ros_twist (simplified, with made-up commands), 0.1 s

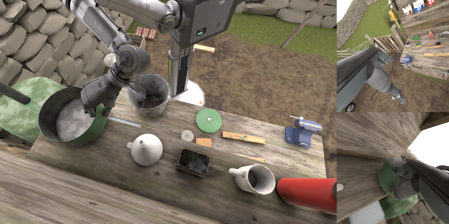R 437 -716 604, -1 -29 -96, -7 -96 29, 0, tips 19 49 146, 25 64 149, 6 61 148, -14 59 143, -31 66 129. L 449 407 741, 0 0 -100, -100 0 0, 114, tips 18 13 147, 25 -124 148, 5 -124 149, -15 -125 145, -33 -123 122. Camera 738 -604 1109, -35 19 -92, 48 87 -1

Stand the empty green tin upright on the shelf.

right_twist: {linear: {x: 0.001, y: -0.007, z: -0.003}, angular: {x: 0.00, y: 0.00, z: 0.00}}
right_gripper: {position: 0.000}
right_thumb: {thumb_x: 0.000, thumb_y: 0.000, thumb_z: 0.000}
right_index: {index_x: 0.000, index_y: 0.000, index_z: 0.000}
right_middle: {middle_x: 0.000, middle_y: 0.000, middle_z: 0.000}
right_ring: {ring_x: 0.000, ring_y: 0.000, ring_z: 0.000}
right_little: {little_x: 0.000, little_y: 0.000, little_z: 0.000}
left_twist: {linear: {x: 0.000, y: -0.001, z: 0.000}, angular: {x: 0.00, y: 0.00, z: 0.00}}
left_gripper: {position: 0.114}
left_thumb: {thumb_x: 0.000, thumb_y: 0.000, thumb_z: 0.000}
left_index: {index_x: 0.000, index_y: 0.000, index_z: 0.000}
left_middle: {middle_x: 0.000, middle_y: 0.000, middle_z: 0.000}
left_ring: {ring_x: 0.000, ring_y: 0.000, ring_z: 0.000}
left_little: {little_x: 0.000, little_y: 0.000, little_z: 0.000}
